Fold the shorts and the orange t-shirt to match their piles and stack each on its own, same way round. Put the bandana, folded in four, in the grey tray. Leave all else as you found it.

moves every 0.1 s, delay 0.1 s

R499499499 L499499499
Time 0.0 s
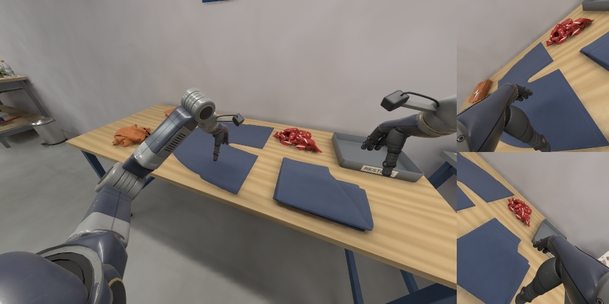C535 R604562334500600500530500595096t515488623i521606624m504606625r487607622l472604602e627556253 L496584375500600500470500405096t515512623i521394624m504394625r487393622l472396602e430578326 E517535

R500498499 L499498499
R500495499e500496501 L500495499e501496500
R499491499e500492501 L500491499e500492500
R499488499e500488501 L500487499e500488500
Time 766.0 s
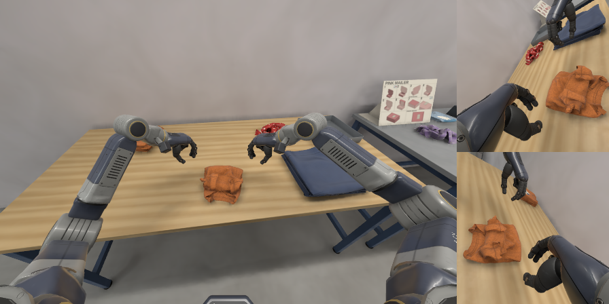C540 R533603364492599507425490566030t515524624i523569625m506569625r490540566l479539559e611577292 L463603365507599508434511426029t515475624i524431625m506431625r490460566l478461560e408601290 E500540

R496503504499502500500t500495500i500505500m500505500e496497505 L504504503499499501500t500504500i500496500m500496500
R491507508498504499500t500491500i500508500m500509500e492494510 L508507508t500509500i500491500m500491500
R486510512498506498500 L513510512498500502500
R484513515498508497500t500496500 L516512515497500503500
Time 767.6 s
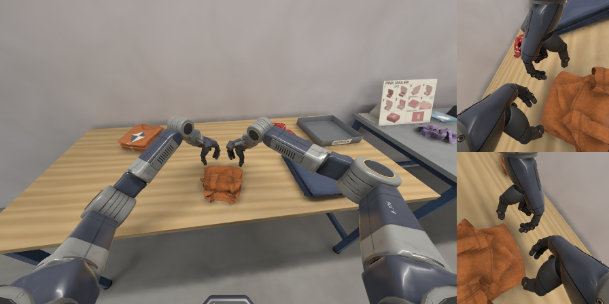C540 R513621379503600496445505583047t515516624i523577625m506578625r490540566l479539559e587573310 L483621381496600496435494424047t515484624i524422625m506422625r490460566l478461560e425594305 E500540

R500500499 L500500499
R499503500 L501502499
R499506501 L502506500
R499510501 L503510501
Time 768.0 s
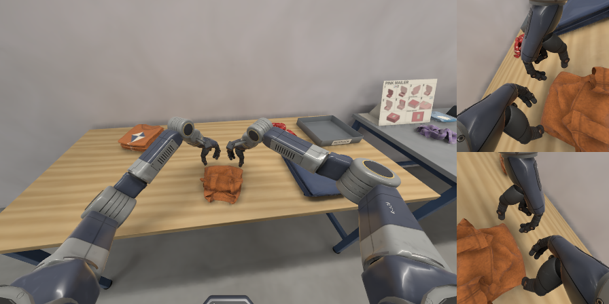C540 R512622379503600496445505583047t515516624i523577625m506578625r490540566l479539559e587573310 L483622381496600496435495424047t515484624i524422625m506422625r490460566l478461560e425595305 E500540

R499513501 L504513501
R499514501 L503515500
R499515500 L502515499
R499515499 L501515499
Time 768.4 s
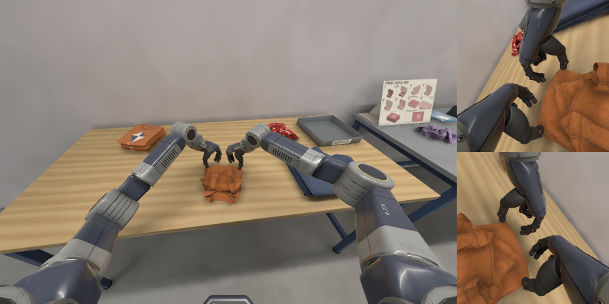C540 R512627380503600496445505583047t515516624i523577625m506578625r490540566l479539559e585576310 L484628382496600496435494424047t515484624i524422625m506422625r490460566l478461560e426597304 E500540

R500514499 L500514499
R501511499 L500511499
R501508499 L500508499
R500504499e499500500 L500504498
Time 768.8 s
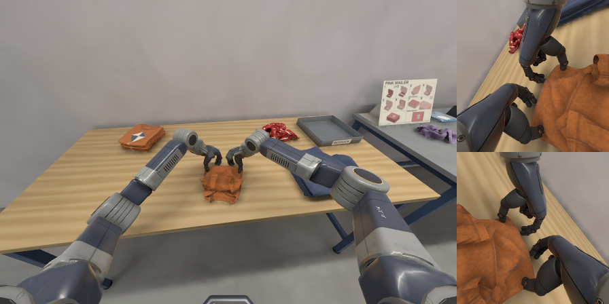C540 R512633380503600496445505583047t515516624i523577625m506578625r490540566l479539559e585580310 L484633382496600496435494424047t515484624i524422625m506422625r490460566l478461560e427600303 E500540

hold
hold
hold
R500500499 L500500499
R500501499 L500501499
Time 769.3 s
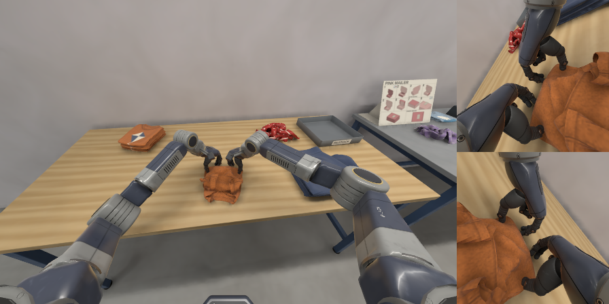C540 R512634380503600496445505583047t515516624i523577625m506578625r490540566l479539559e585580310 L484634382496600496435494424047t515484624i524422625m506422625r490460566l478461560e427600302 E500540

R500502498 L500501499
R500502498 L500501499
R501501499 L500501499
R501501499 L500501499
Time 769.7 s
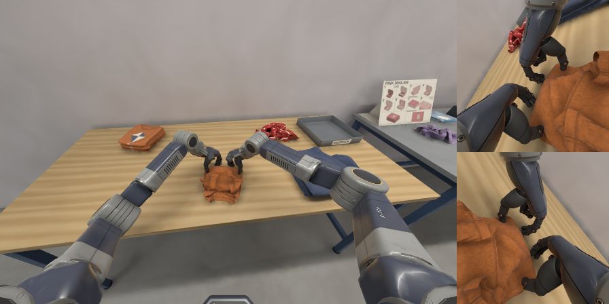C540 R512635380503600496445505583047t515516624i523577625m506578625r490540566l479539559e585580310 L484635382496600496435494424047t515484624i524422625m506422625r490460566l478461560e427601302 E500540

L500501499
R500500499 L500501499
R500500499 L500501499
R500501499 L500501499
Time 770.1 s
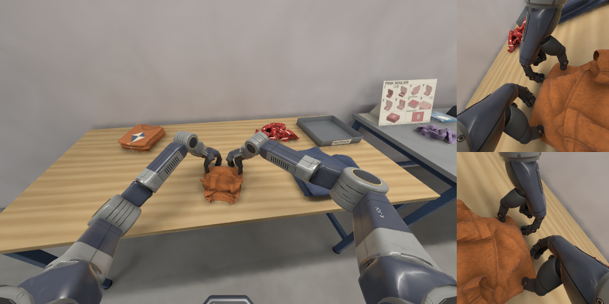C540 R512636380503600496445505583047t515516624i523577625m506578625r490540566l479539559e585581309 L484636382496600496435494424047t515484624i524422625m506422625r490460566l478461560e427601302 E500540

hold
Lt501501500
hold
Rt500499500
hold
L500500498
R500500499 L500501498t500500501
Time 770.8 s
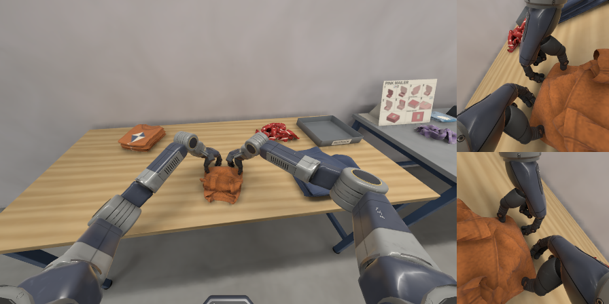C540 R512636380503600496445505583047t515516624i523577625m506578625r490540566l479539559e585581309 L484636382496600496435494424047t516484624i524422625m506422625r490460566l478461560e427601302 E500540

L500502499
hold
R500501499 L500501499t499501500
L500501499
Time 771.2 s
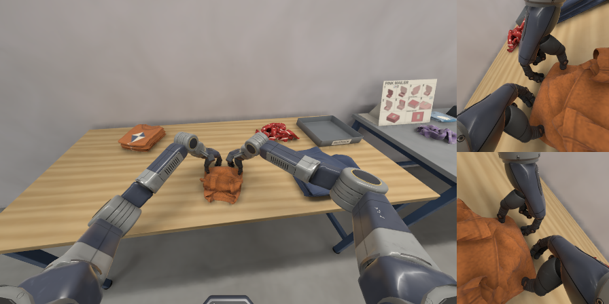C540 R512636380503600496445505583047t515516624i523577625m506578625r490540566l479539559e585581310 L484637382496600496435494424047t515484625i524422625m506422625r490460566l478461560e427601302 E500540

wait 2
Rt500504500i500497500m500496500 Lt500496500i500504500m500504500
R501500498t500505500i500496500m500495500 L499501498t500495500i500505500m500505500
R501500497m500495500 L498501497t500495500i500505500m500505500
R501500497t500504500i500496500m500495500 L498501497t500494500i500505500m500505500
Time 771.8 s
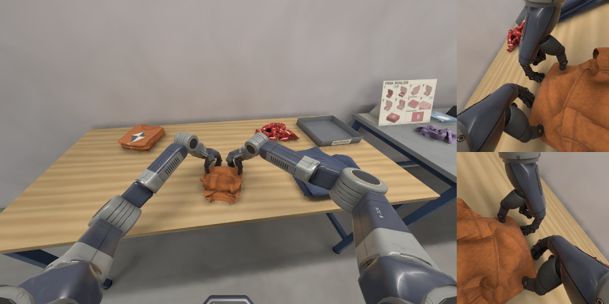C540 R512636380503600496445505583042t515518624i523575625m506575625r490540566l479539559e585581309 L484637382496600496435494424042t515483625i524425625m506426625r490460566l478461560e427601302 E500540

R501500497t500504500m500495500 L498502497i500505500m500505500
R502501497t500504500i500496500m500495500 Lt500494500i500505500m500505500
R502501497t500504500m500495500 L499501498t500494500i500505500m500505500
R501501497t500504500i500497500m500495500 L498501497t500493500i500506500m500505500
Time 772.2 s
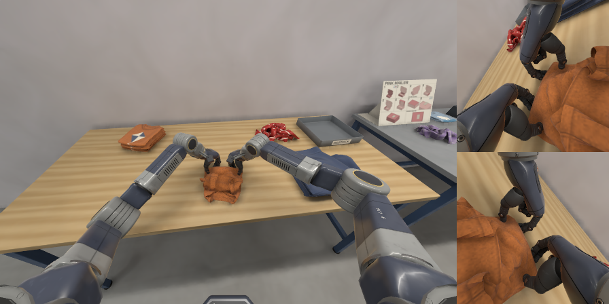C540 R513637379503600496445505583033t515522624i523571625m506568625r490540566l479539559e586582309 L483637381496600496435494424032t515478625i524431626m506432625r490460566l478461560e427602301 E500540

R501502497t500504500i500497500m500495500 L498502497t500492499i500506500m500505500
Rt500504500i500496500m500495500 L498502497t500492499i500506500m500505500
R502501498t500504500m500495500 L498502498i499507500m500506500
R502502497t500505500i500496500m500495500 L498502498t500494500i499507500m500506500
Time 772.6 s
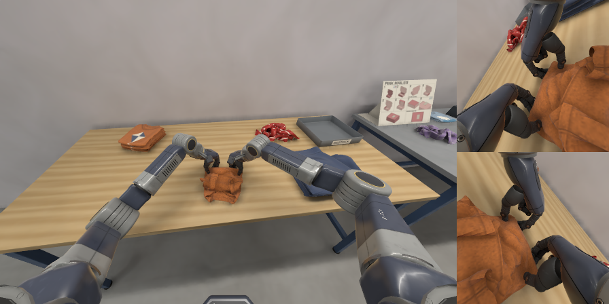C540 R513637379503600496445505583024t515526624i523568625m506562625r490540566l479539559e587582309 L483637381496600496435494424020t515472625i524436626m506438626r490460566l478461560e426603301 E500540

R502502497t500505500i500496500m500495500 L498502497t500494499i499508499m500506499
R502502497t500505500i500495500m500495500 L497502497t500493500i500509499m500506500
R502502497t500505500i500495500m500494500 Lt500493500i500509499m500506500
R502502497t500506500i500494500m500493499 L498503497t500498499i499509498m500507499
